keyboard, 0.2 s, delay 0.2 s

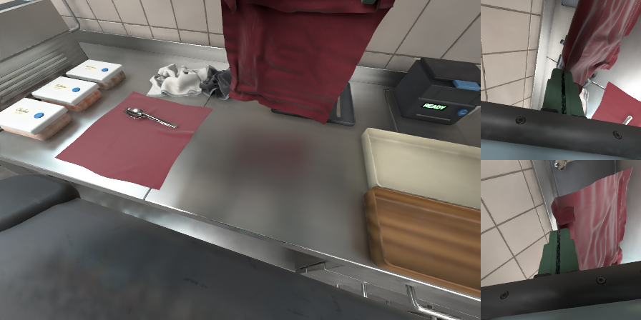R 220 73 398, 18 75 63, -21 66 -72, 2. L 6 73 465, 19 76 62, -22 65 -72, 2. Base. Head 17 54. Camera 393, 0 81 58, 100 0 0

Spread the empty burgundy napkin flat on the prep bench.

R> a2 f12 s3 k1 x1 L> a1 f12 s3 k1 x2
